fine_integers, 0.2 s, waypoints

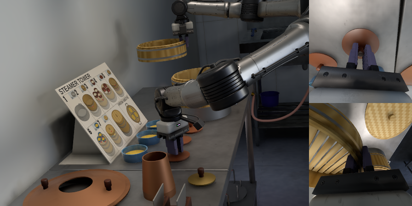R 674 -418 254, 0 0 -100, -93 -36 0, 13. L 503 295 32, 0 0 -100, 42 91 0, 15. Base. Camera 26 1503 557, 39 -88 -27, -92 -36 -13
67422,-41785,25387,25897,-17773,-21,1299,50325,29478,3206,6700,30667,16,1464,0,0,0

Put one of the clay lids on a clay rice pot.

67510,-41809,25491,25960,-17817,69,0,50448,28983,5156,6704,30653,20,0,2,-13,-4
